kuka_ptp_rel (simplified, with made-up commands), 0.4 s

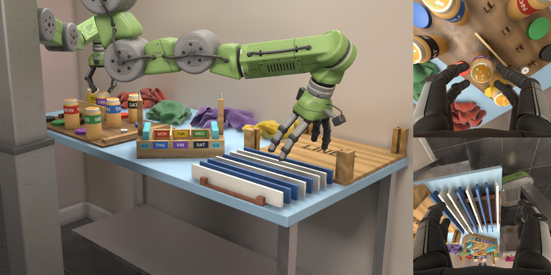R joints 70 16 70 12 131 151 -110, 289 -607 156, 11 33 -94, -95 31 0, 126, tips 18 -74 147, 18 74 147, -18 74 147, -18 -74 147. L joints 22 52 9 40 136 125 58, 642 417 135, 0 0 -100, -55 84 0, 48, tips 19 32 147, 18 -32 147, -18 -32 146, -18 32 146. Torso joints 757. Base. Camera -864 -1131 532, 79 55 -27, 57 -82 0

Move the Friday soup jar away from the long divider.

L: PTP_REL {A1 -0.01, A2 0.65, A3 -2.34, A4 -0.77, A5 2.30, A6 -3.88, A7 2.31}
L: GRIP(48.0)
